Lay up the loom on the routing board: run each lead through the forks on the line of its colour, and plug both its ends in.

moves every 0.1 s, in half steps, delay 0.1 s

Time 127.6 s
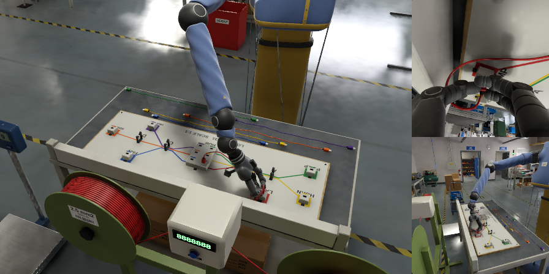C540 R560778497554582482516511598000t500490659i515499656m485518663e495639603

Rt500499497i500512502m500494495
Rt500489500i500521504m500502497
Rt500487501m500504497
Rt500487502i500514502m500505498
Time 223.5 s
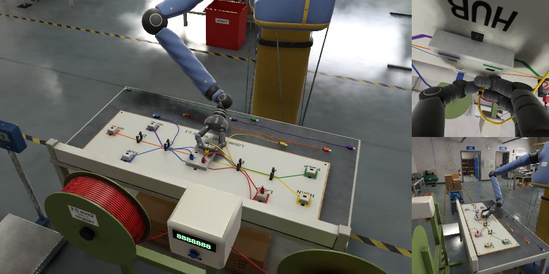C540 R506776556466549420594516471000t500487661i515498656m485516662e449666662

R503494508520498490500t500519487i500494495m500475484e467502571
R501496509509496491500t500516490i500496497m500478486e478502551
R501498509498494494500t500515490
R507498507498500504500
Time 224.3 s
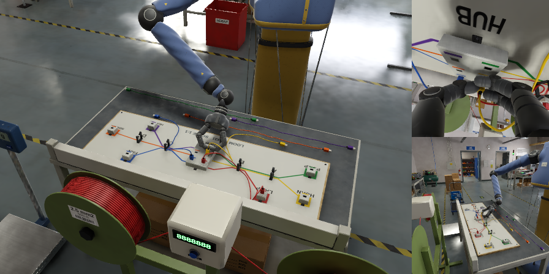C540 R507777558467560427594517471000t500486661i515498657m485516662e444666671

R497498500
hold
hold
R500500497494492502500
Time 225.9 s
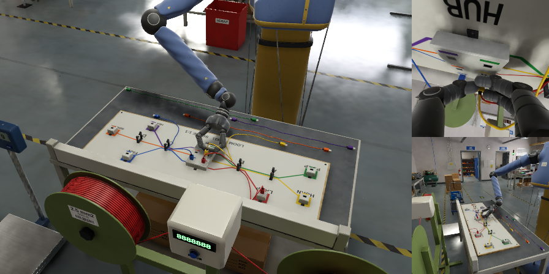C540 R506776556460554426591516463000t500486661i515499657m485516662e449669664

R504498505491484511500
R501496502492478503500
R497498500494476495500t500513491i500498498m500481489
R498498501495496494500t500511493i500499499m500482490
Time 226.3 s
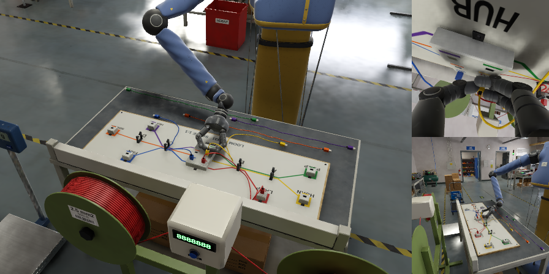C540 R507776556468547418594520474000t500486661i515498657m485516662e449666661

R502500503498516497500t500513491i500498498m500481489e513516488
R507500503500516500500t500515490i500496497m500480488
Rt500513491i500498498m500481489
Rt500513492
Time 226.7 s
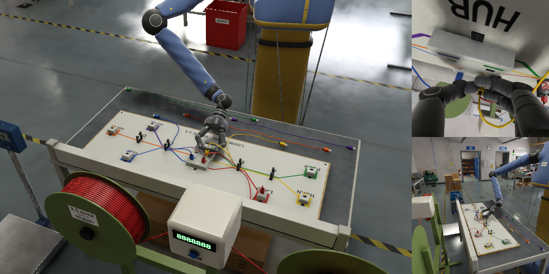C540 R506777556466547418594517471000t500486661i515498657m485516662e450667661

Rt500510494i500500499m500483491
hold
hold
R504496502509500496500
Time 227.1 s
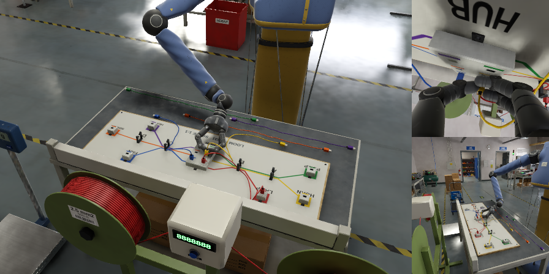C540 R506777556466546418594517470000t500486661i515499657m485516662e450668661

R505496504519500491500
R504494505522500489500t500512492i500498499m500483490e461484563
R502494506522500489500t500514491i500497498m500481489e466496569
R502494506523498491500t500516489i500495497m500480488e474504563
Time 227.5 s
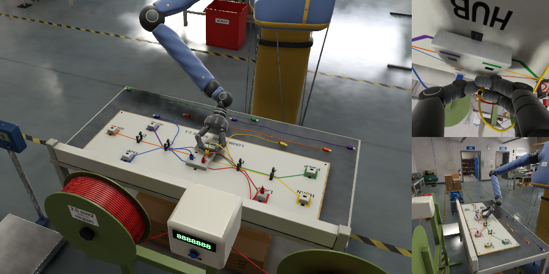C540 R507777556468556424595516471000t500486661i515499657m485516662e446665667

R501494504523498491500t500518487i500494496m500478487
R502496506525498490500t500519487
R501496504525500490500t500518487
R501498502526500488500t500520486i500494495m500476486e505514504
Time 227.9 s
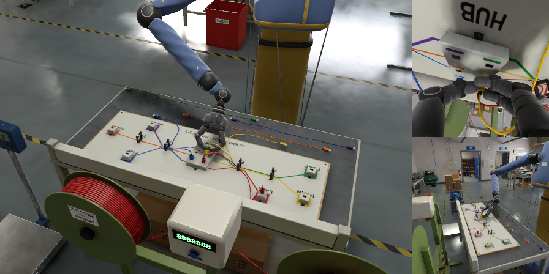C540 R507776557472569434596513474000t500486661i515498656m485516662e442666677

R500500500525498490500t500521485i500493495e510518497
R500502500521498492500
R500506500515498494500
R500510500505504496500
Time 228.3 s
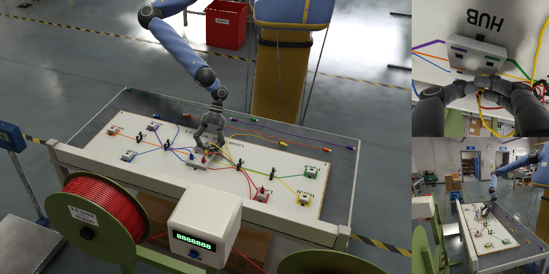C540 R507776557478581445597510477000t500486661i515497656m485516661e443668677

R500514500499506498500
R500518500504498505500
R499518498507492507500t500522484m500478489
R500518497504496502500
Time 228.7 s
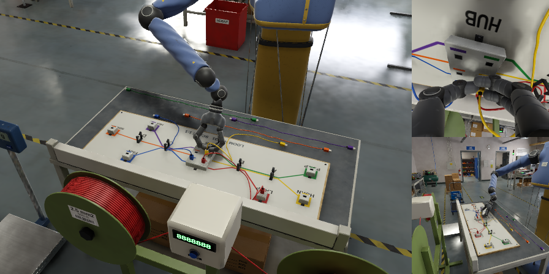C540 R507777557478582447596510476000t500486661i515497656m485516661e444669676

R500516497499502498500
hold
hold
hold
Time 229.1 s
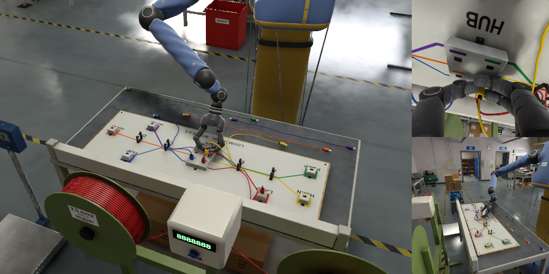C540 R506779557478582447597510476000t500487661i515497656m485517662e444669676

hold
R502506499500496497500
R502508499499492496500
R502508496501502502500
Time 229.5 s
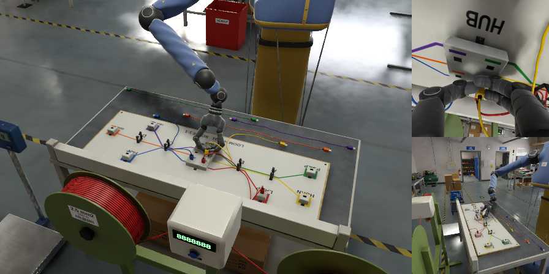C540 R506779557479582447597510477000t500487660i515497656m485517662e444669676

R504510495503512508500t500521485m500476488
R505510496504504505500
R503508500500490500500
R500504503499492498500t500510494i500499500m500495499
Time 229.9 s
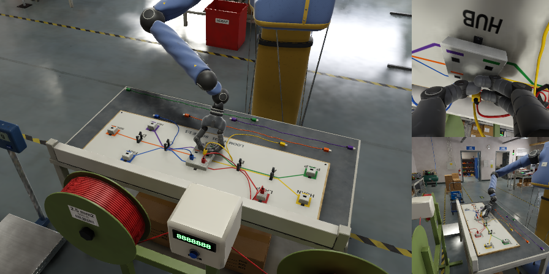C540 R507780557477582448596511475000t500493657i515498655m485504656e445671674

R501506504499502498500i500498500m500496499
Rt500509494i500499500
R506506501500500503500t500507496i500500501m500497499
hold
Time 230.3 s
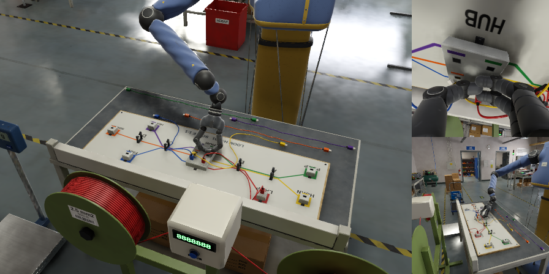C540 R506780557479583448597509476000t500493657i515500655m485503657e444670676

Rt500508495i500499500
Rt500505496i500501501m500498499
Rt500503497i500503502m500499500
Rt500501498i500504502m500501500
Rt500500499i500505503m500501501
Rt500498501i500507505m500503502
Rt500497501i500508505m500503502
R507502503t500495501i500510505m500504502
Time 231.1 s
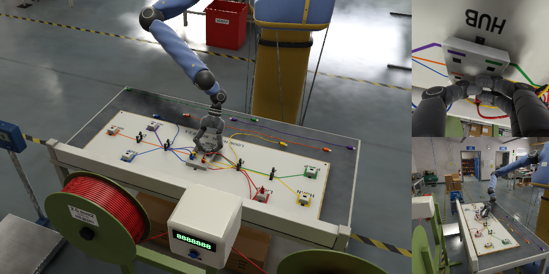C540 R506780557479583448597510476000t500492657i515500655m485505658e444670676

R507496503t500489502i500517505m500510502
R506484505t500489502i500517505m500509501
R506470508500502500500t500482502i500519503m500517500
R504454512502506496500t500480500i500524501m500521500
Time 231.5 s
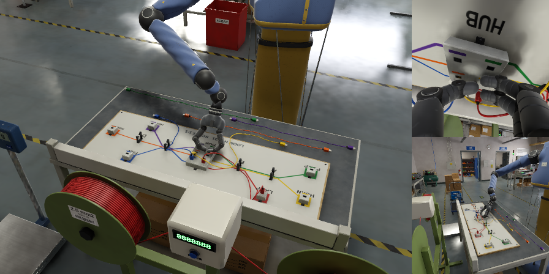C540 R506779557479583448597510476007t500483659i515512659m485513660e444670676

R500440517505508494500i500518500
R496432518507510493500t500491499
R493428517509514489500t500498500i500504500e490468490
R492432516511516487500m500501500
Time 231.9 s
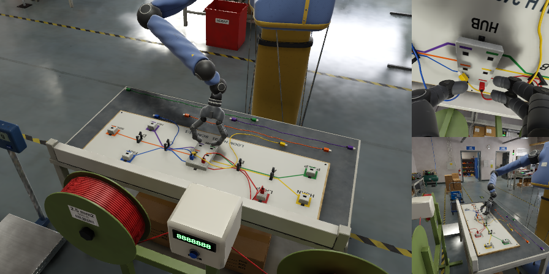C540 R506768561480585451596506471046t500465659i515534660m485532660e442666677

R492438513510514490500i500499500
R494450512510510493500
R497464510506508495500
R499480506t500501500
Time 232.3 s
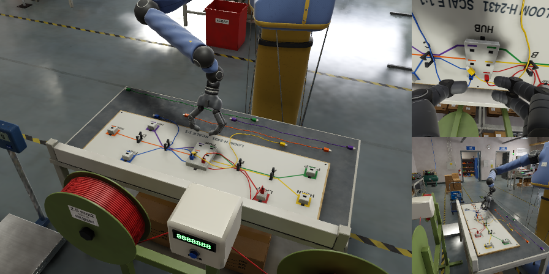C540 R504755564483589458593500462047t500465659i515534660m485533660e440660675

R501490502503502500500
hold
hold
hold
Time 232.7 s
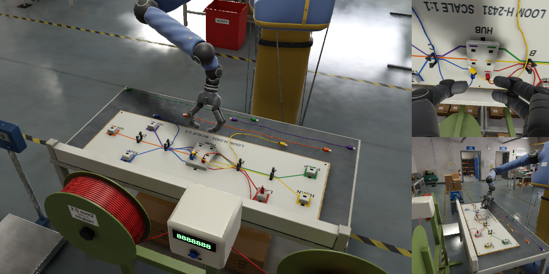C540 R503753565483590460592500460046t500465659i515534660m485533660e440659674

hold
R501498502503494500500t500507500i500492500m500495500
R497502500506486501500t500510500i500490500
R492506499508476501500t500506500i500495500m500495500
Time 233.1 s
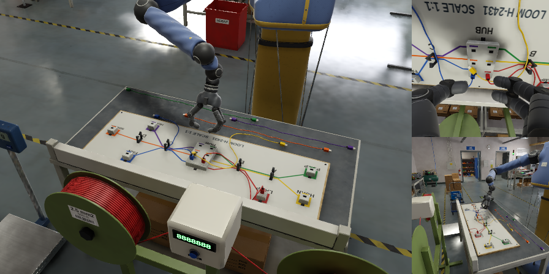C540 R503753565483590461593501462044t500466659i515533660m485533660e440659674

R489510498511466502500t500503500i500495500m500495500
R485512496514458502500t500501500m500495500
R484514495518452501500
R481516494520448503500t500500499
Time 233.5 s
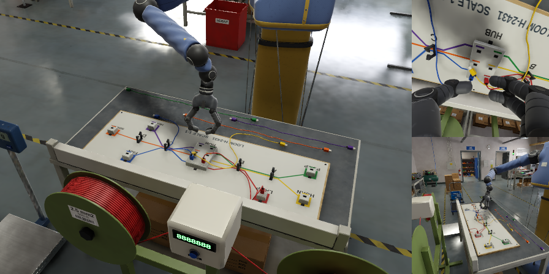C540 R501756564490593465599505486029t500473659i515525660m485526660e439657675

R484516495520448503500t500505497i500494498m500494498
R484516495520448503500t500501499i500498499m500498499e507490475
R483514493518450504500t500505498i500495498m500495498
R482516496518450504500t500498501i500503501m500502501
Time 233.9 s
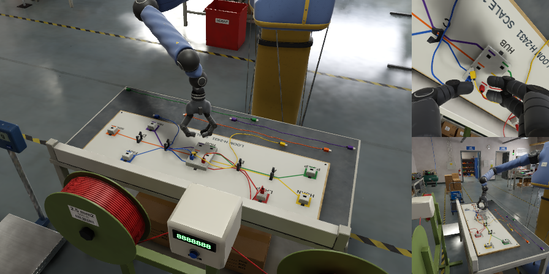C540 R497760562500597477596506526022t500477657i515521659m485521659e440655671

R484518495520450503500
R485522493517458503500
R487526489512468503500t500499501
R491532491508478504500
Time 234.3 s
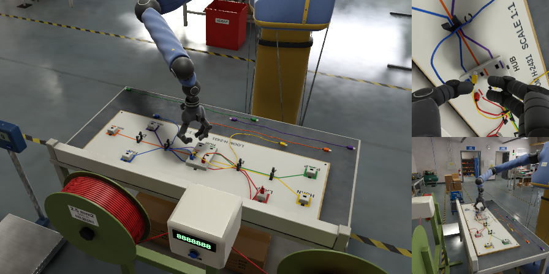C540 R492765561503600491581503559025t500475658i515523660m485523660e444655663

R495532494504488502500
R496524495501494502500
R498514497
R502506499
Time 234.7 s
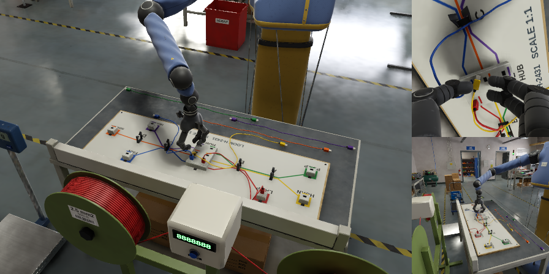C540 R490772559503600496573501568026t500475658i515523660m485523660e447657659

hold
hold
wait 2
R501498502t500502500i500499500m500499500
R498502501497496500500t500507497i500495498m500495498
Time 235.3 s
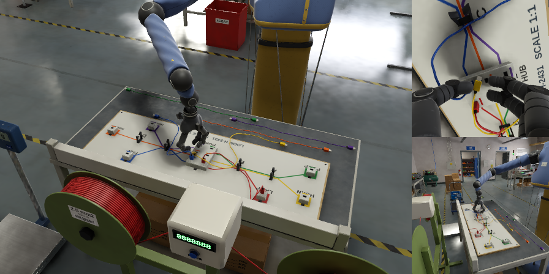C540 R490773559502600495573501568026t500475658i515523660m485523660e447658658

R494504499496492498500t500503499i500499499m500498499
R493504500496492498500t500507497i500495498m500494498
R496504501496494498500t500499501i500500501m500500501
R500506500t500504499i500496499m500496499
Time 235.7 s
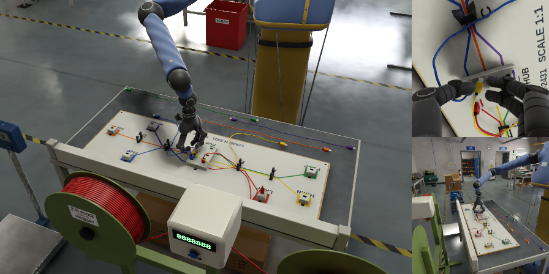C540 R489775558504600494570502571018t500480657i515521658m485520659e446658660

R503508500t500497503i500501502m500502502
R503508500t500497502m500502501
R503508500
R503508500
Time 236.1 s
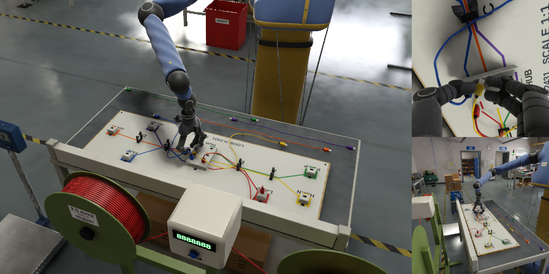C540 R489777558504600493569502572017t500480658i515519659m485519660e447659660

R503508500
R503506500
R504506502
R504506502
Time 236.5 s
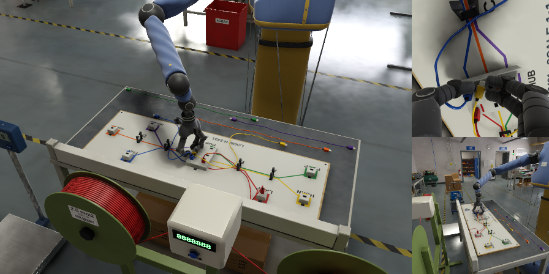C540 R489779557504600493569502572020t500478659i515520660m485520660e447660660

R503504500
R503500500
hold
hold
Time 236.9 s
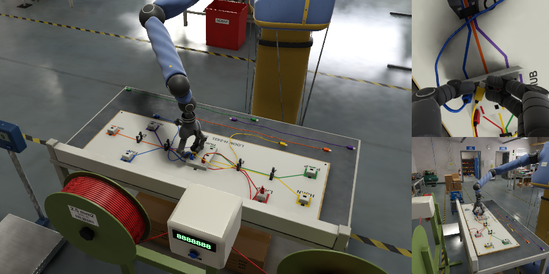C540 R489781557504600493569502572020t500478659i515520660m485520660e448661660

hold
Rt500506500i500495500m500495500
hold
Ri500495500
Rt500504500i500495500m500495500
Rt500498500i500495500m500501500
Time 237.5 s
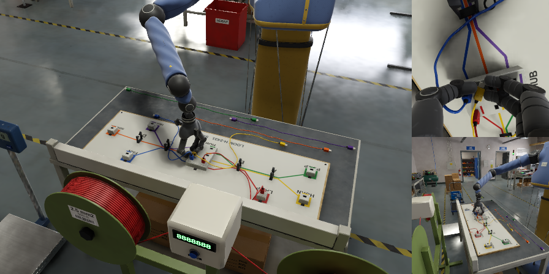C540 R489781557504600493569502572011t500483659i515516660m485517660e448661660

Ri500495500m500501500
Ri500495500
Ri500495500
Ri500495500
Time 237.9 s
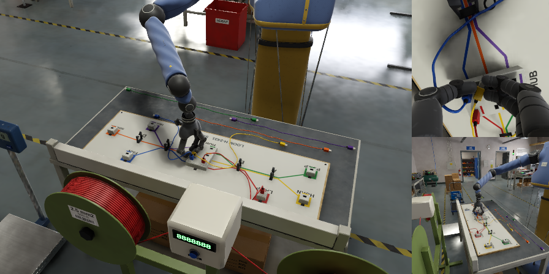C540 R489781557504600493569502572010t500481659i515510660m485517660e448661660

Ri500495500
Rt500501500i500500499m500499500
Rt500505498i500499498m500497498
Rt500504500i500497500m500496500
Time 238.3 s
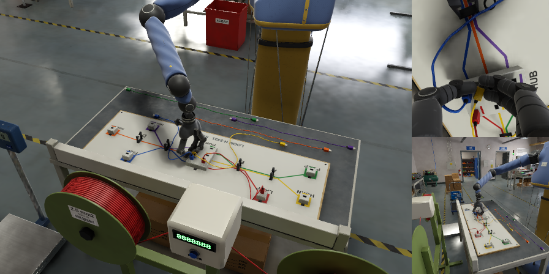C540 R489781557504600493569502572008t500481659i515505660m485517660e448661660

Rt500506500m500495500
Rt500502499i500499500m500498499
Rt500507497i500497498m500494497
Rt500509495i500495497m500491496
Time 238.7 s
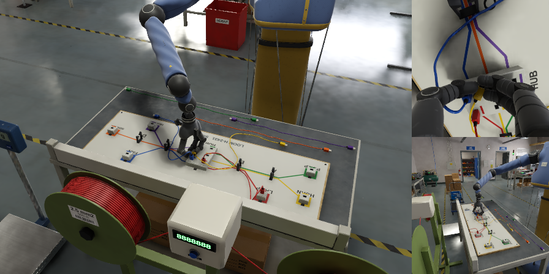C540 R489781557504600493569502572003t500484659i515503660m485516661e448661660

Rm500491496
hold
Rt500509495
Ri500498499
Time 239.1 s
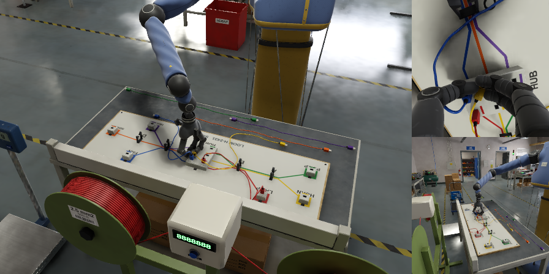C540 R489781557504600493569502572000t500486659i515500658m485517661e448661660

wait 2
R502490503t500512493i500496497m500487494
R504482505t500512492i500495497
R506470505501500502500t500513492m500486493
R510458507502498503500
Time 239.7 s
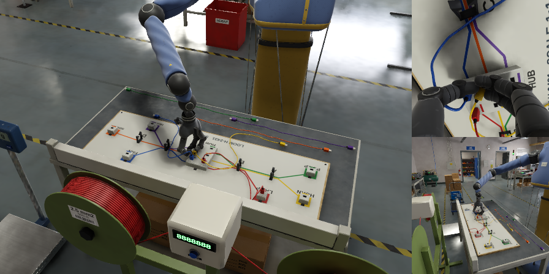C540 R489779558504600493570502572000t500486659i515498657m485517661e447660660

R515442504506494505500e501466474
R517428500510490507500e506444451
R523418494515486511500e519446434
R527416493518484512500e530456426
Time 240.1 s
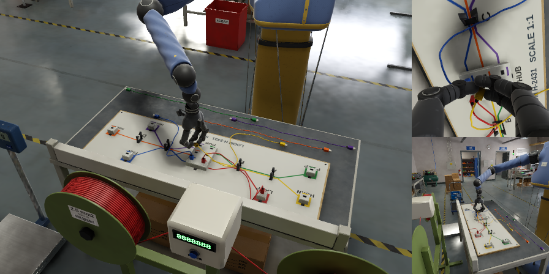C540 R492766558500600498565502576000t500486659i515498657m485517661e447652656

R531426495518484512500e533450427
R530440500515486511500e530432432
R531450509514486509500e525422440
R540460525512484506500e522436452
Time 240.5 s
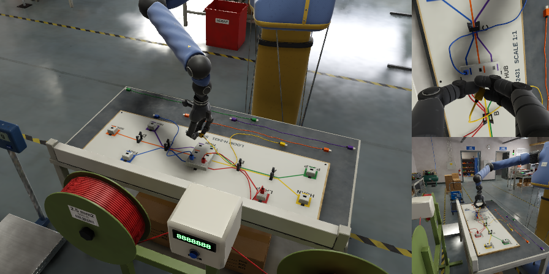C540 R497752558492599508556498583000t500486659i515498657m485517661e452640642

R551474540509484506500e517446465
R563494556505484504500e513444473
R564510565503484500500e512446476
R554522567502484499500e506468488
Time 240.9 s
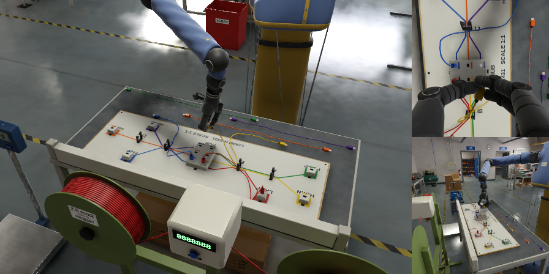C540 R509749568487599511546496589000t500486659i515498657m485517661e455626635

R539534563502486499500
R521548556502488499500
R505558551502488499500
R490566544500490500500e488536521
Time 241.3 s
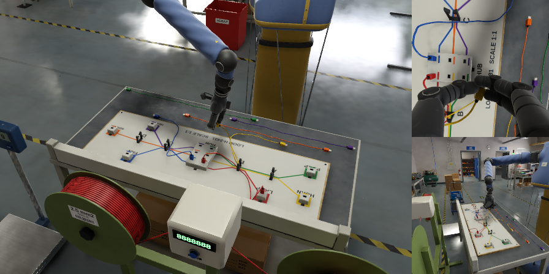C540 R515758580486598510536495593000t500486659i515498657m485517661e455624634

R481568541500492500500e486530522
R471562538500494500500
R464554536499496498500
R455542530
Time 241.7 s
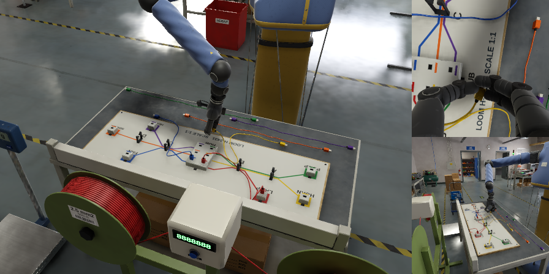C540 R510773589485598510531495595000t500486659i515498657m485517661e453631638

R448534530
R447526526500500503500
R452522525
R461516521502500503500
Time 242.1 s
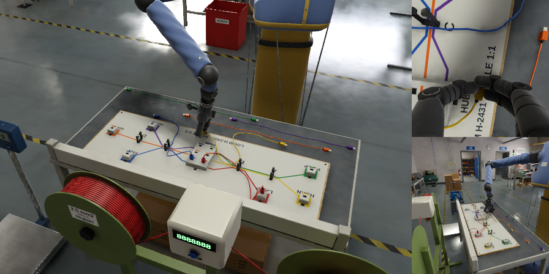C540 R498781594485598510531495595000t500486659i515498657m485517661e448635646

R467510516502500503500e494498509
R478504511e498498504
R487500507500500503500
hold
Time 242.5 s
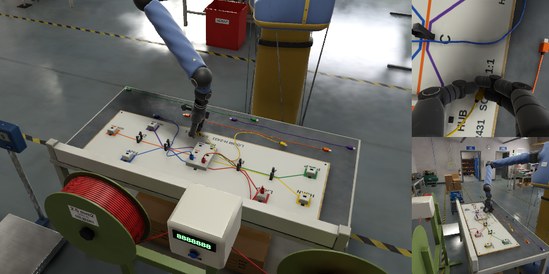C540 R491784597483598511531494595000t500486659i515498657m485517661e446634650

hold
hold
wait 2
R498498504
R491498509500502500500
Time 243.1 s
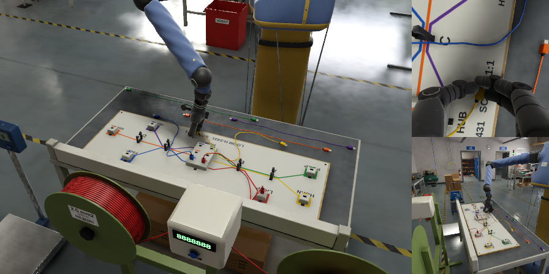C540 R491784598483598511531495595000t500486659i515498657m485517661e445635650

R485500516500506500500
R480500520500508500500
R476500522500508500500
R477500519501506502500
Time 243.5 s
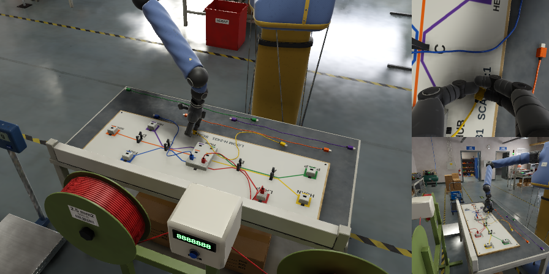C540 R487784601483598512535494594000t500486659i515498657m485517661e443635653

R483500515501506502500
R490498510
hold
R501496504
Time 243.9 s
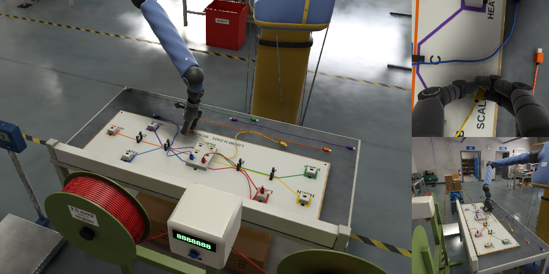C540 R483785603483598513538494592000t500486659i515498657m485517661e442635656

hold
hold
R503498500
R503502500500502500500
R503506500499502498500
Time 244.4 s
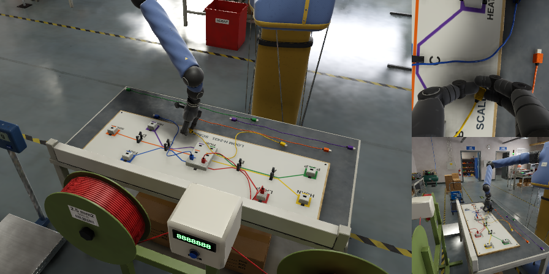C540 R483785604483598513538494592000t500486659i515498657m485517661e441634657

R504506502
R502506503
R501506502
R501506502
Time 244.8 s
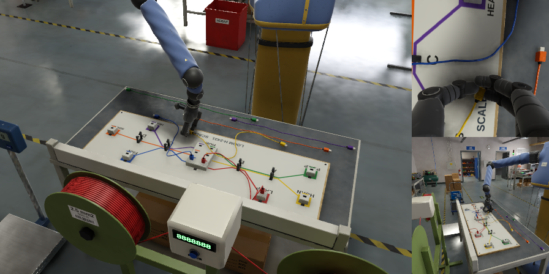C540 R483787603484598513539494592000t500486659i515498657m485517661e442636657

R501496502
hold
hold
hold
